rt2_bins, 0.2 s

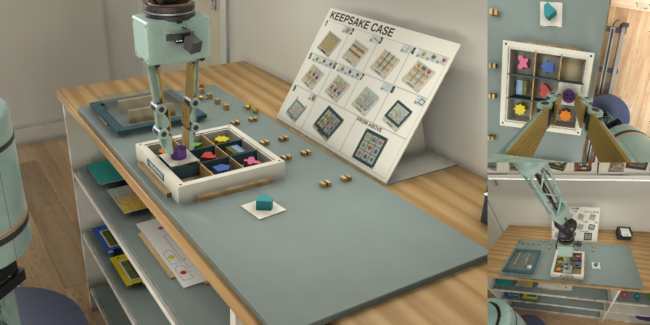R 77 -538 91, 0 0 -100, -77 64 0, 30. Base. Camera -879 -1059 546, 84 33 -43, 37 -93 0

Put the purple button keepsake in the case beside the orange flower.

0 128 129 119 128 128 128 225 128 128 128
